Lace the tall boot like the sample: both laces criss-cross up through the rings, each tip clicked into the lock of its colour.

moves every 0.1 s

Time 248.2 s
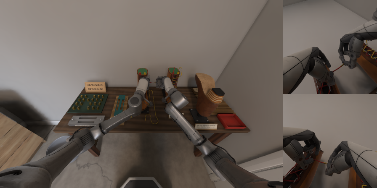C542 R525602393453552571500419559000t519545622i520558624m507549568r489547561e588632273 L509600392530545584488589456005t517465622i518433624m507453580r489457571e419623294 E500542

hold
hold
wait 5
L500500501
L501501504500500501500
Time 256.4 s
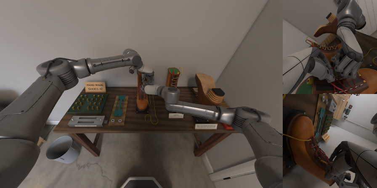C542 R507605389491525596401503490006t517535623i518567624m506547580r489543572e612588301 L507600392500598518400501495000t518457623i520441625m507452568r489453560e414547328 E500542

hold
R500499500
Rt500503500i500498500
Rt501506500i501495500
hold
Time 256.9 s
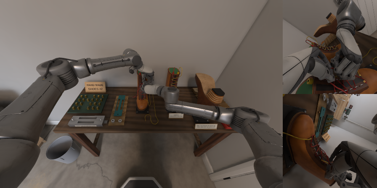C542 R507606390491525596401503490004t517536623i518567624m506547580r489543572e611589301 L507600392500598518400501495000t518457623i520441625m507452568r489453560e414547328 E500542

Rt501506500i501495500
Rt501506500i500495500
Rt501506500i500495500
Rt501506500i500494500
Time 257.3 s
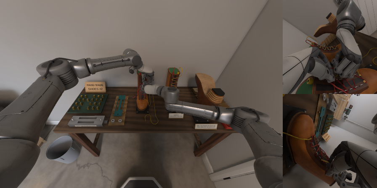C542 R507606390491525596401503490000t518543623i519561624m506547580r489543572e611589301 L507600392500598518400501495000t518457623i520441625m507452568r489453560e414547328 E500542

Rt500502499i500498499
Rt501506497i501494497m500500499r500500499
Rt501507497i501494497m500500497r500500497
hold
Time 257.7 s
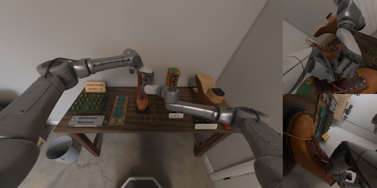C542 R507606390491525596401503490000t519544623i519560625m506547579r489543570e611589301 L507600392500598518400501495000t518457623i520441625m507452568r489453560e414547328 E500542

Rm500500497r500500497
Rm500500497r500500497 Lt501495498i501505497m500500503r500501502
Rm500500497r500501497 Lt500502498i500498498m500501506r500501506
Rm500500497 Lt499507499i499493499m500503509r500503509
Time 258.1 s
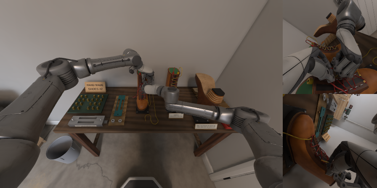C542 R507606390491525596401503490000t519544623i519560625m507547575r489544566e611589301 L507600392500598518400501495000t518458622i520440624m507452572r489454564e414547328 E500542

Ri501494497 Lt499508499i499493499m499501509r500502508
Lt499507500i499494500m499500507r500501505
Rr500500499 Lr500500503
Rm500500499 Lt500501500
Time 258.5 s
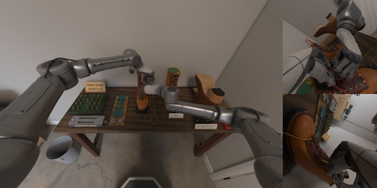C542 R507606390491525596401503490000t519544623i519560625m507547574r489544565e611589301 L507600392500598518400501495006t517465622i519433624m506453580r489456571e414547328 E500542

Rt501507497i501493497 L500498498i500501500
L501494498500500501500
Rm500500499r500501499 L501490498501499502500
L497487498506494506500
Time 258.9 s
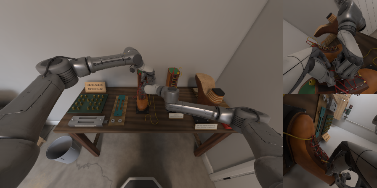C542 R507606390491525596401503490000t519544623i519560625m507547572r489545564e611589301 L507598391497598519400498494006t517465622i519434624m506453580r489456572e415545328 E500542

R499498499t501508497 L491487498511488509500
R499497498t501508497m500500499 L483493496513480505500
R499497498t501508497r500500499 L478501493513474498500
R499497499t501508497 L475506491512472490500
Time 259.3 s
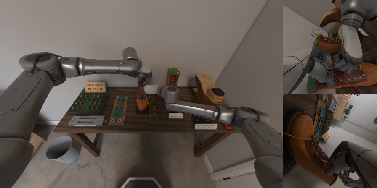C542 R507605390491525596401503490000t519545623i519560625m507547571r489545563e611588302 L499596391485593533407499462006t517465622i519434624m506453580r489456572e407540326 E500542

R499497500t501508497i501493497 L476508490512471483500
R499497500t501508497m500501499 L479510491512472477500
Rt501508497r500500499 L483510493512474473500
Ri501492497 L487512497512477470500
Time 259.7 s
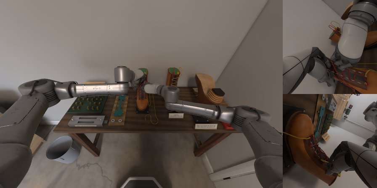C542 R507604390491525596401503490000t519545623i519560625m507548571r489545563e612587302 L493599388499590544431531435005t517465622i519434624m506453580r489456572e393563318 E500542

Rm500500499 L491514499513480468500
Rt501509497r500501499 L493515500515484468500
Ri501492496 L495515499516487468500
Rm500500499 L496515497518491470500
